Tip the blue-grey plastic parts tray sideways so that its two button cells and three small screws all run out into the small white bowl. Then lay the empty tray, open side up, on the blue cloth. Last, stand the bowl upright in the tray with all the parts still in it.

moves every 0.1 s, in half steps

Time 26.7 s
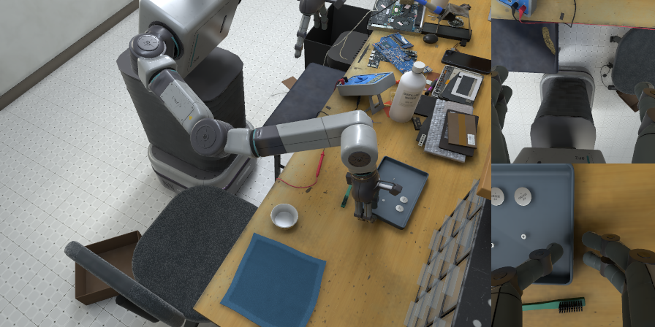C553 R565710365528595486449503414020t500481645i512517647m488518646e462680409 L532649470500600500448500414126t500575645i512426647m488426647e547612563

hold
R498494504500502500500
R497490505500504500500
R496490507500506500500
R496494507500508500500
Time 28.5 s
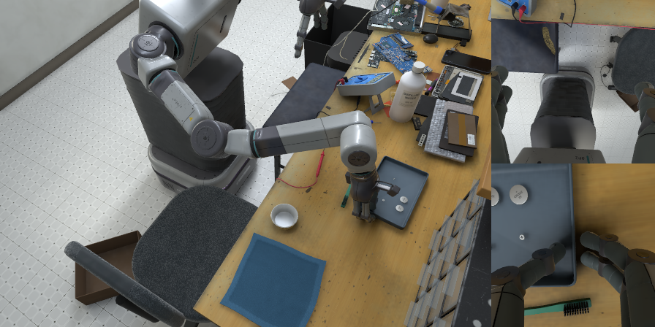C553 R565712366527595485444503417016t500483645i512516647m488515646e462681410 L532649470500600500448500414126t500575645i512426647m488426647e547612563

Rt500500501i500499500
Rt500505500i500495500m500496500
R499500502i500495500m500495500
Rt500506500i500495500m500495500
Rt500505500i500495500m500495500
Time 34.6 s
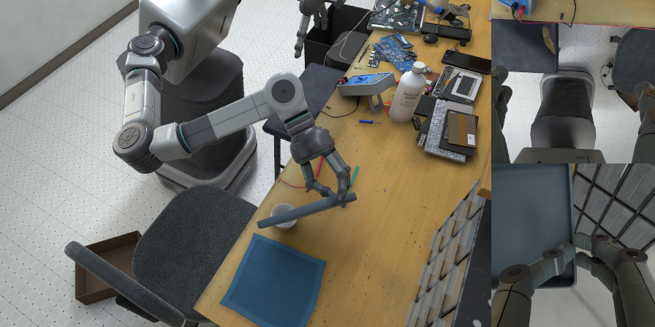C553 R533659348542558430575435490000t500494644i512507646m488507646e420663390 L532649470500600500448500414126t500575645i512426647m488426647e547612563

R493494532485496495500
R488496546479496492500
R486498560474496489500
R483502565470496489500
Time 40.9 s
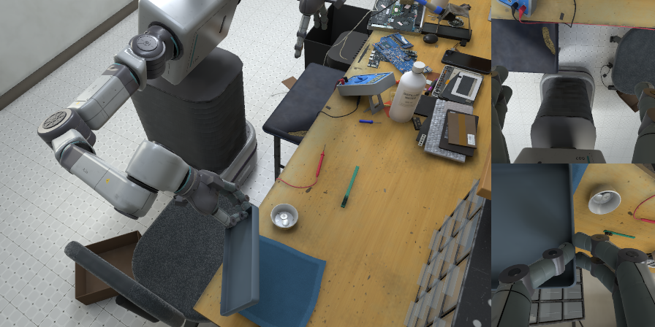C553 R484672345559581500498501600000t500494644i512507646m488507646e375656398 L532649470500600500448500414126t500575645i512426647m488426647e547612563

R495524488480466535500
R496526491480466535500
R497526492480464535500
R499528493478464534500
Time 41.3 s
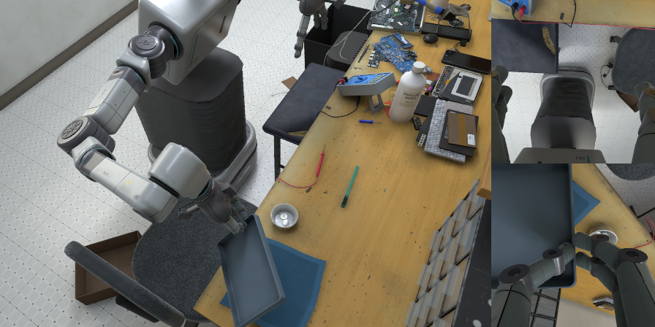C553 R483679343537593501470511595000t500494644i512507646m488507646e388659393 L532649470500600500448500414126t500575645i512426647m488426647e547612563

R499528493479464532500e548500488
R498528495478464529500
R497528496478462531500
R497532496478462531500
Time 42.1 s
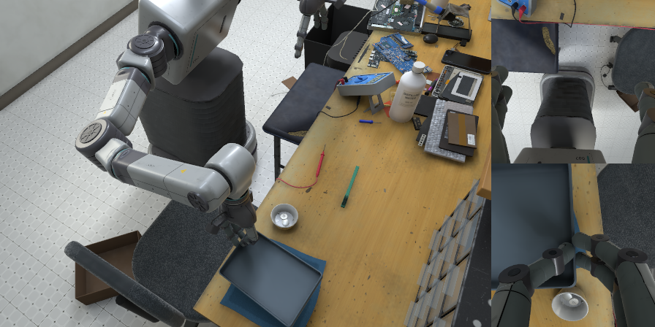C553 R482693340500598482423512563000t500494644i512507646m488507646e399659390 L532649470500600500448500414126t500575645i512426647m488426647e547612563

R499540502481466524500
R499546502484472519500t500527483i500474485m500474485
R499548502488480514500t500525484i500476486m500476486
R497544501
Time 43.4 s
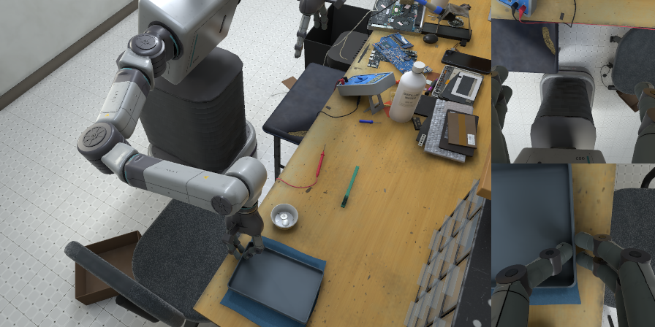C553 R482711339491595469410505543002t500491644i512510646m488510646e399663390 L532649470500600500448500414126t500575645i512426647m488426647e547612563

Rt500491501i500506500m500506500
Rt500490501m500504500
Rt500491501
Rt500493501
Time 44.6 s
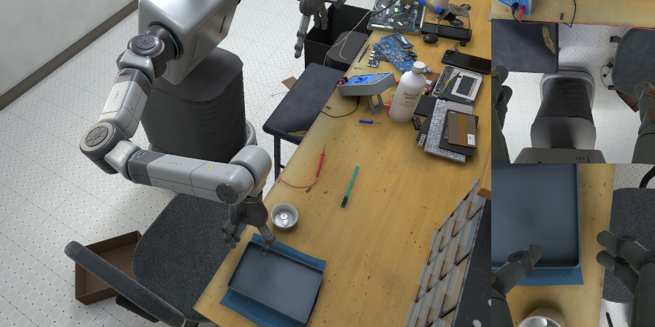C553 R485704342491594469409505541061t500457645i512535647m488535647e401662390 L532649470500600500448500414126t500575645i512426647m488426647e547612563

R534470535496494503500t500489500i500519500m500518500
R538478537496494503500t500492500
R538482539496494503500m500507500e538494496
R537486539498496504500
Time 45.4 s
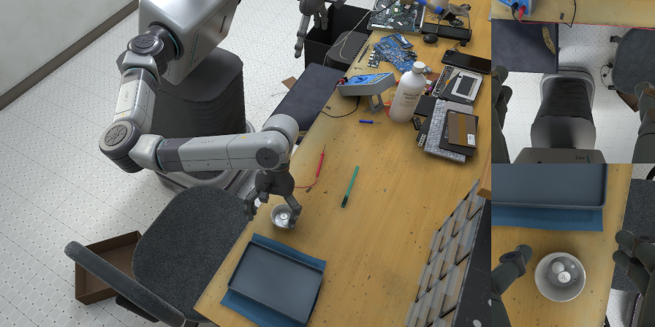C553 R501699357490593464406503534086t500448645i512551647m488551647e413661389 L532649470500600500448500414126t500575645i512426647m488426647e547612563

R538494541496496503500
R538496541498494504500
R534494539498492504500
R526494533498494504500
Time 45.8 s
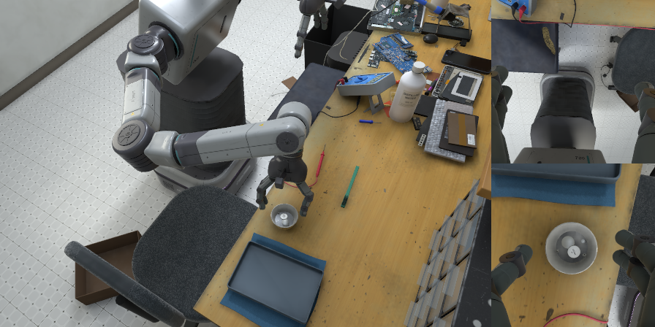C553 R508699365489592462404501530086t500448645i512551647m488551647e421661390 L532649470500600500448500414126t500575645i512426647m488426647e547612563

R516494526496494503500
R508496515
hold
hold
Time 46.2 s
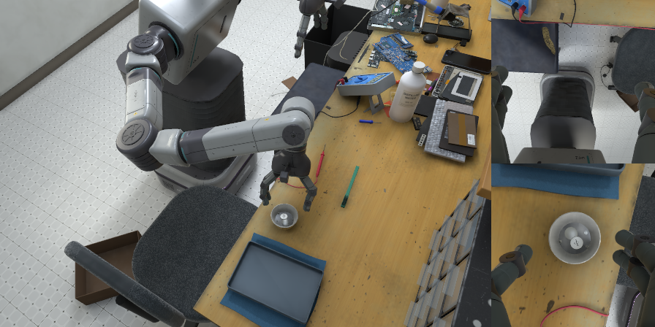C553 R510698367489591461404500528086t500448645i512551647m488551647e423661390 L532649470500600500448500414126t500575645i512426647m488426647e547612563

R498510499
R496526494
R496540491
R495546488t500504500i500497500m500498500
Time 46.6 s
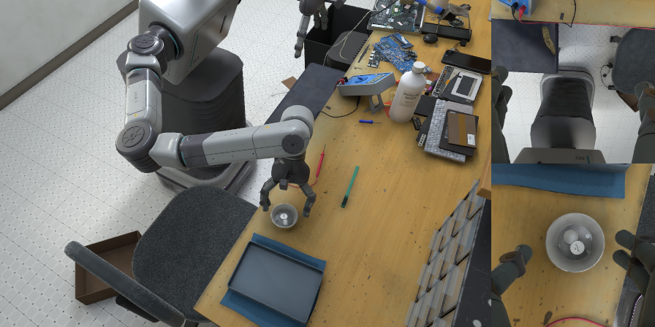C553 R510705365489591461404500528086t500448645i512551647m488551647e422663390 L532649470500600500448500414126t500575645i512426647m488426647e547612563

R496540491t500506500i500498500
R496526496t500509500i500495500m500495500
R498512499t500503500i500496500
R499502502i500495500m500495500
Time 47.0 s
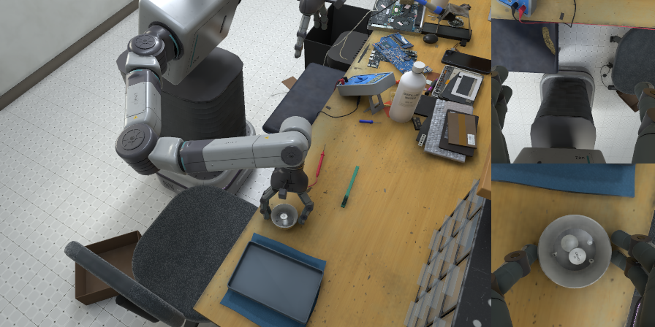C553 R509711364489591461404500528074t500455645i512546647m488546647e421665390 L532649470500600500448500414126t500575645i512426647m488426647e547612563

Rt500499500i500495500m500495500
Rt500501500i500495500m500495500
Rt500503500i500495500m500495500
Rt500505500i500495500m500495500
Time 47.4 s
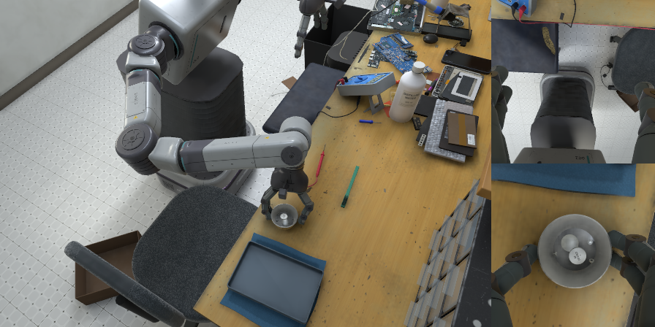C553 R509711364489591461404500528068t500456645i512541647m488541647e421665390 L532649470500600500448500414126t500575645i512426647m488426647e547612563

Rt500505500i500495500m500495500
Rt500505500i500495500m500495500
Rt500500501i500499500m500495500
R499494502t500501500m500499500
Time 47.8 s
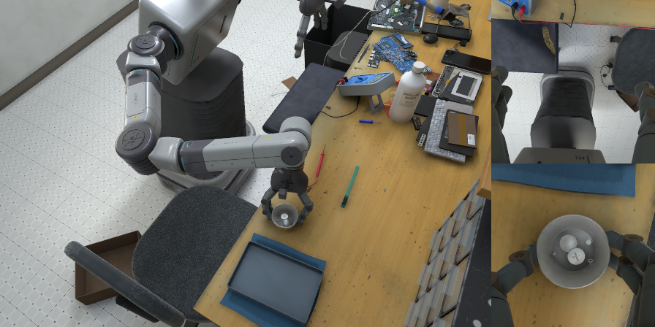C553 R509711364489591461404500528063t500458646i512539647m488537647e421665390 L532649470500600500448500414126t500575645i512426647m488426647e547612563

R499484502t500506499i500496499m500497499
R500472500t500512498i500492499m500493499
R499460497t500515498i500489499m500490499
R496456494i500489499m500490499
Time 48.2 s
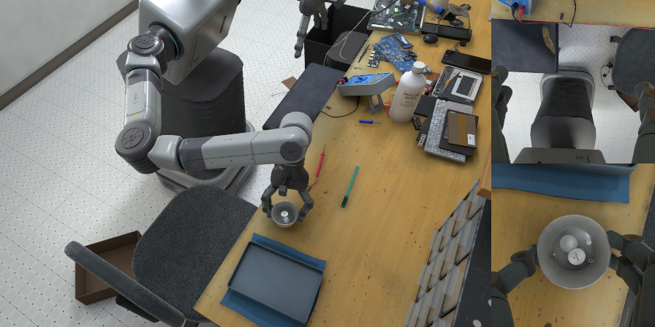C553 R509705363489591461404500528059t500462645i512538646m488536647e421664390 L532649470500600500448500414126t500575645i512426647m488426647e547612563

R496462494t500513498i500487498m500488498
R497472492
hold
hold
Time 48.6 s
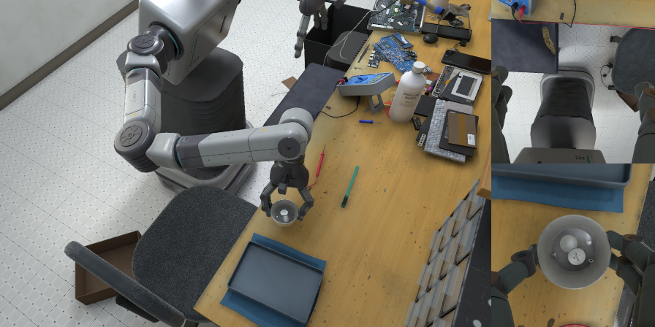C553 R509701361489591461404500528058t500462645i512538646m488536647e422662390 L532649470500600500448500414126t500575645i512426647m488426647e547612563

R498496504
hold
hold
hold
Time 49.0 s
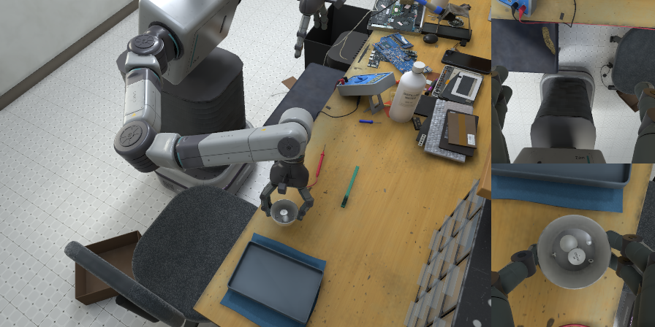C553 R509701361489591461404500528058t500462645i512538646m488536647e422662390 L532649470500600500448500414126t500575645i512426647m488426647e547612563

R496494489
R494490472
R489486454
R487486442
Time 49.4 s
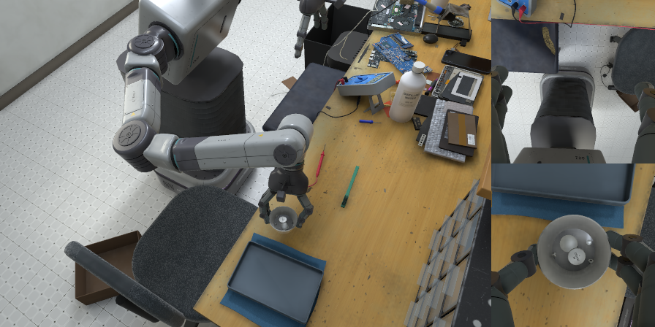C553 R508700356489591461404500528058t500462645i512538646m488536647e421661390 L532649470500600500448500414126t500575645i512426647m488426647e547612563

R484486425
R481486412
R480494405
R480502407
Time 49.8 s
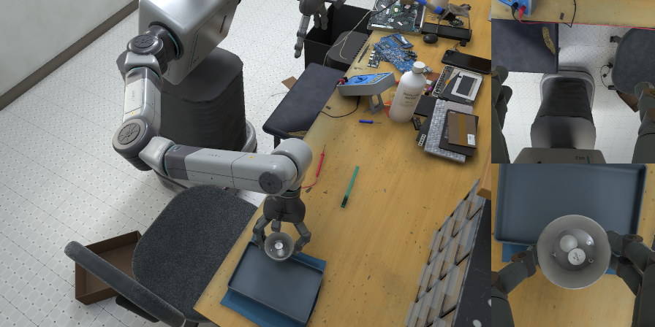C553 R504699335489592462404500528058t500462645i512538646m488536647e422660390 L532649470500600500448500414126t500575645i512426647m488426647e547612563

R483514422
R487522442
R490528462
R494528477
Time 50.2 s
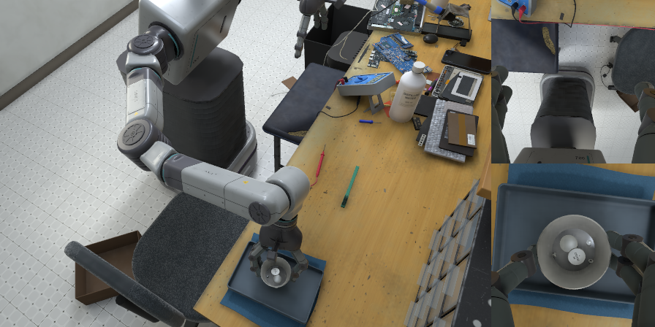C553 R501705323489592462404500528058t500462645i512538646m488536647e424661390 L532649470500600500448500414126t500575645i512426647m488426647e547612563

R496522489
R497514496
R499506502
hold
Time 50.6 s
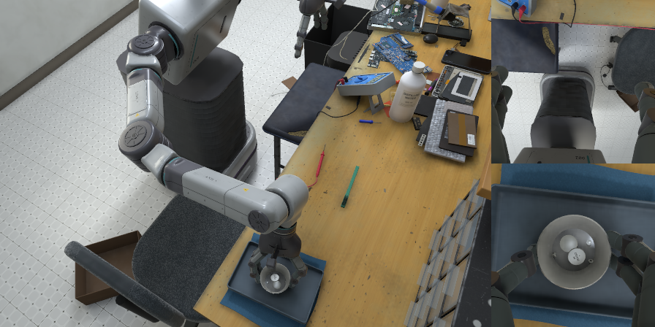C553 R501709322489591461404500528058t500462645i512538646m488536647e424662390 L532649470500600500448500414126t500575645i512426647m488426647e547612563

hold
hold
Rt500507499i500494499m500494499
Rt500501500i500499500m500499500
Rt500499500i500501500m500501500
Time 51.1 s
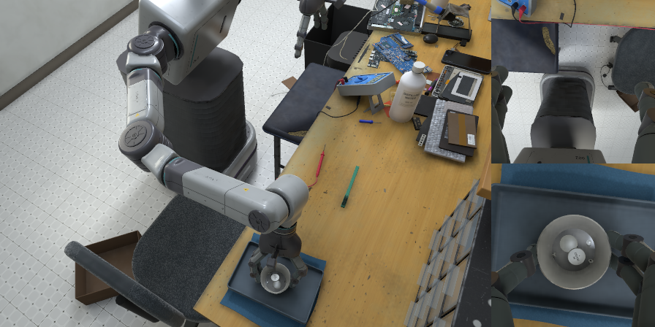C553 R501709322489591461404500528060t500460645i512539646m488537647e424662390 L532649470500600500448500414126t500575645i512426647m488426647e547612563

Rt500498500i500502500m500502500
Rt500498500i500502500m500502500
Rt500498500i500503500m500503500
Rt500492500i500508500m500509500
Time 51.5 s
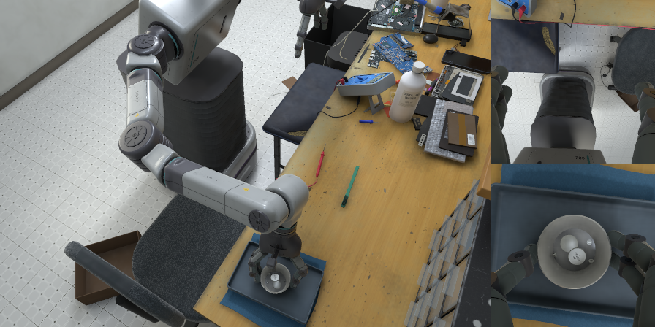C553 R501709322489591461404500528066t500458645i512542646m488540647e424662390 L532649470500600500448500414126t500575645i512426647m488426647e547612563

Rt500491500i500508500m500510500
Rt500493500
Rt500497500
hold
hold
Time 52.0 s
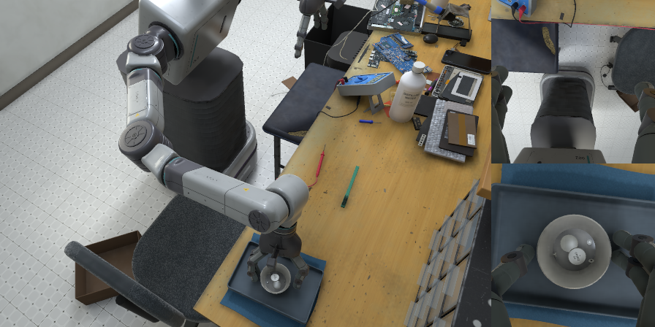C553 R501709322489591461404500528082t500450645i512549646m488549647e424662390 L532649470500600500448500414126t500575645i512426647m488426647e547612563

R499488502t500497500i500504500m500503500
R498476504
R499460506m500503500
R499444511i500501500
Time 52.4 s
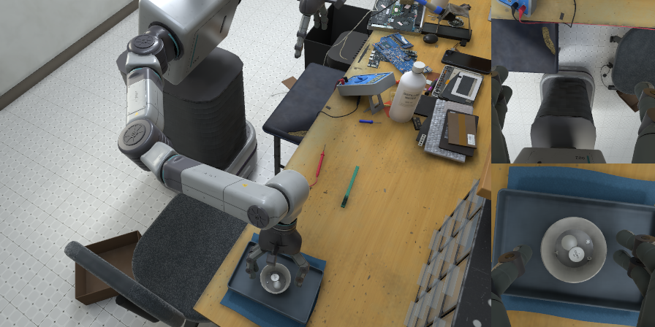C553 R501704322489591461404500528087t500447645i512552647m488551647e424661390 L532649470500600500448500414126t500575645i512426647m488426647e547612563

R504430518
R506424528
R508426533
R508436533
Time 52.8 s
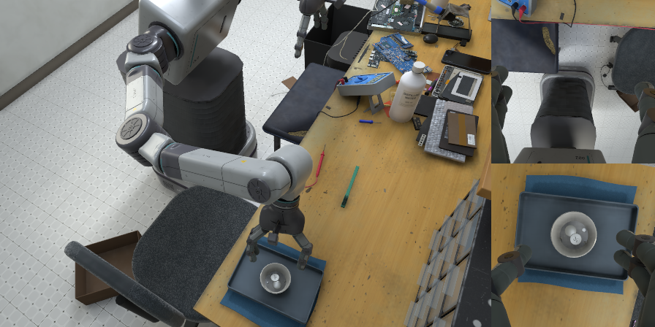C553 R502689327489591461404500528088t500447645i512552647m488552647e425656390 L532649470500600500448500414126t500575645i512426647m488426647e547612563

R507454530
R505468525
R503480517
hold
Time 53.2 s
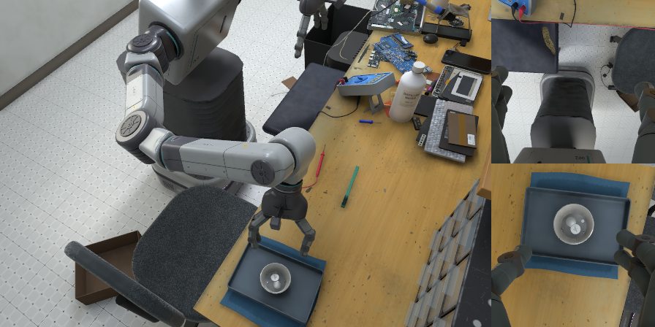C553 R504684331489591461404500528088t500447645i512552647m488552647e426654390 L532649470500600500448500414126t500575645i512426647m488426647e547612563

hold
hold
hold
hold
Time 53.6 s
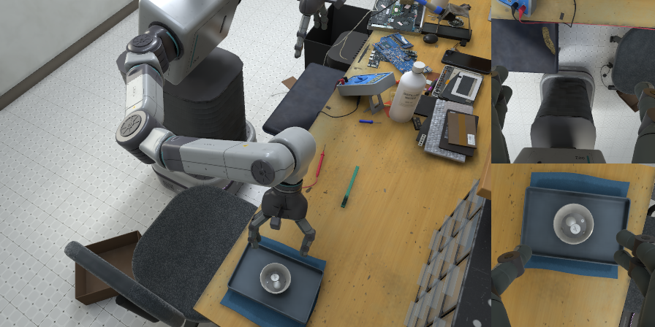C553 R504684331489591461404500528088t500447645i512552647m488552647e426654390 L532649470500600500448500414126t500575645i512426647m488426647e547612563

hold
hold
hold
hold
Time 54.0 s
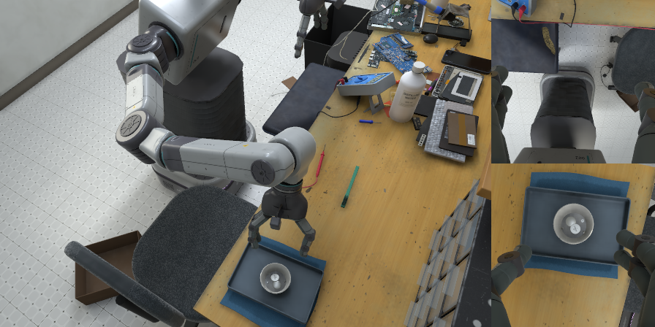C553 R504684331489591461404500528088t500447645i512552647m488552647e426654390 L532649470500600500448500414126t500575645i512426647m488426647e547612563

done
